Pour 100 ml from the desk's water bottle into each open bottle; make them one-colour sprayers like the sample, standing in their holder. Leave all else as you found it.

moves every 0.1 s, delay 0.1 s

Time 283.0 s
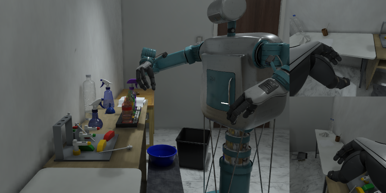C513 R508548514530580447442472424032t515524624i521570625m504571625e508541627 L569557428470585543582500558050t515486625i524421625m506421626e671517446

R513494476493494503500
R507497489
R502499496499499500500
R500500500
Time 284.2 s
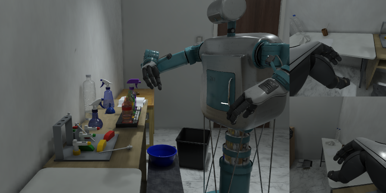C513 R511547508531577444447466423032t515524624i521570625m504571625e508542622 L568556428469585543582500557050t515486625i524421625m506421626e671517446

B500499484
R499500501 B500499476
B500498468
B500498460
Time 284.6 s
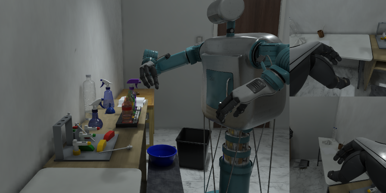C513 R507547516527577442441466427032t515524624i521570625m504571625e512542631 L558556432473585545586500552050t515486625i524421625m506421626e662517443

B500498453
B501497446
B501497440
B500497434
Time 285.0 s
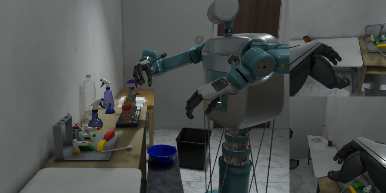C513 R498546536517577439430466437032t515524624i521570625m504571625e522542649 L536556445480585549593500537050t515486625i524421625m506421626e640517440

B500496430
B500496426
B501496423
B501496420
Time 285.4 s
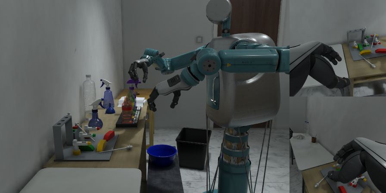C513 R493547567503577436418465454032t515524624i521570625m504571625e540542671 L509556470492585552599500516050t515486625i524421625m506421626e609517441

B500496419
B500496418
B500496418
B500496419
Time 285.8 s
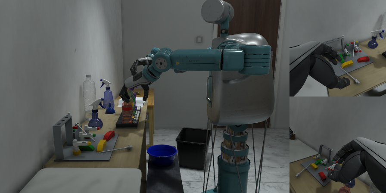C513 R495546601487577437409465476032t515524624i521570625m504571625e567542690 L486556503505585553600500490050t515486625i524421625m506421626e576517450

B501496422
B501496425
B500496428
B500497432
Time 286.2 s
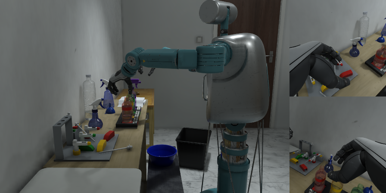C513 R503547631473577442406466498032t515524624i521570625m504571625e594542701 L472557538517585550595500468050t515486625i524421625m506421626e548517466

B500497437
B500497443
B501497450
B501498457
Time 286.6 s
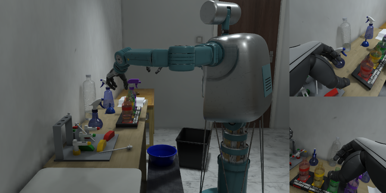C513 R515546652463577448407465514032t515524624i521570625m504571625e617542706 L468556566526585546587500452050t515486625i524421625m506421626e529517482

B500498464
B500499472
B500499480
B500500488
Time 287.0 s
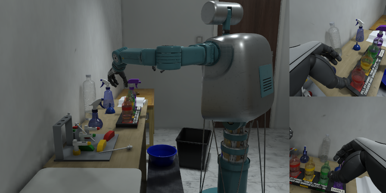C513 R522546662459577451409465522032t515524624i521570625m504571625e629542706 L468556581530585544583500444050t515486625i524421625m506421626e521517491

hold
hold
hold
hold
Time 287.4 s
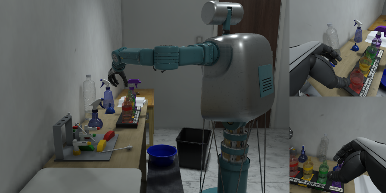C513 R523547663459577452409466523032t515524624i521570625m504571625e629542706 L468556582530585544582500443050t515486625i524421625m506421626e520517492

hold
R500503500e499507499 L500503500
R499510500e496521497 L499510500e499501501
R499520501e494533497 L499519501e499504502
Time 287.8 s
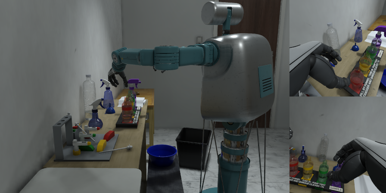C513 R523548663458577452409465523032t515524624i521570625m504571625e629546705 L468558582530585544582500443050t515486625i524421625m506421626e520517492

R499526501e494539497 L500526501499500499500e499508503
R500528501e495540497 L500527501e499510503
R500525500499500500500e495536498 L500525500e500510502
R500522500e495531500 L500522500e501511502
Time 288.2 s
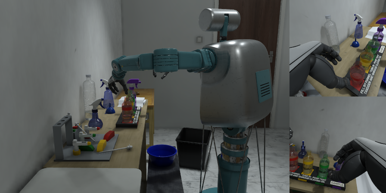C513 R523560663459577451409466523032t515524624i521570625m504571625e627562704 L468569582531585543582499443050t515486625i524421625m506421626e520521493

R500520500e494530501 L500520500e501512502
R500521500e494531501 L500520500e501512502
R500520499e493531500 L500520500e502512502
R500517499501500500500e492530500 L500518500e502511502
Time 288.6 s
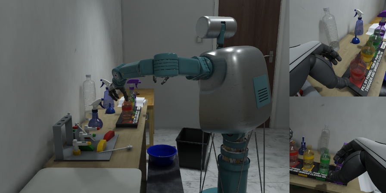C513 R523568663459577451409466524032t515524624i521570625m504571625e625575705 L468578582530585543582499443050t515486625i524421625m506421626e520526494

R501511499e491526501 L500512499501500501500e504509502
R501504499e493516500 L501504499
hold
hold
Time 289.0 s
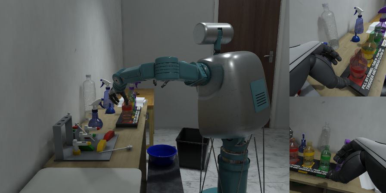C513 R523571663458577452409466523032t515524624i521570625m504571625e622582705 L468581582529585544582501443050t515486625i524421625m506421626e522528494

hold
hold
hold
Lt500501500i499498501m500501499
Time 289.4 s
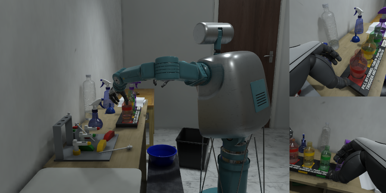C513 R523571663459577452409466523032t515524624i521570625m504571625e622582704 L468581582530585544582500443050t515486625i524421625m506421626e521528494

Lt500507501i498491502m499514493
Lt500516501i495482501m499530477
Lt500522499i494479498m500533459
Lt500519497i494483496m501521462
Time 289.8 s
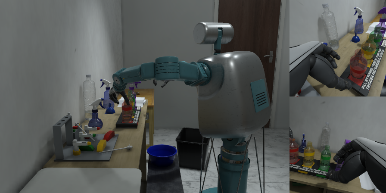C513 R523571663459577452409466523032t515524624i521570625m504571625e622582704 L468581582530585544582500443059t515501626i520403627m505450602e521528494

Li496491497m501506474
Lm501500489
Lm500500495
Lm500500497
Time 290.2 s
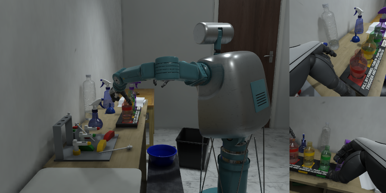C513 R523571663459577452409466523032t515524624i521570625m504571625e622582704 L468581582530585544582500443072t515512623i516394624m506456576e521528494

hold
Lm500500499
hold
hold
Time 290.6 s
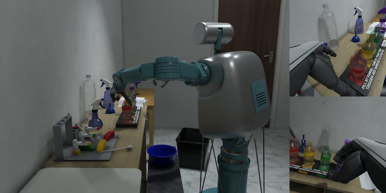C513 R523571663459577452409466523032t515524624i521570625m504571625e622582704 L468581582530585544582500443072t515512623i516394624m506456574e521528494

hold
hold
hold
hold
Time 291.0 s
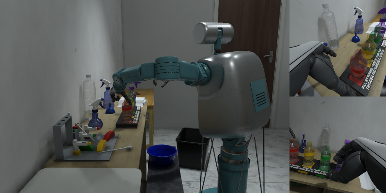C513 R523571663459577452409466523032t515524624i521570625m504571625e622582704 L468581582530585544582500443072t515512623i516394624m506456574e521528494

hold
hold
hold
hold
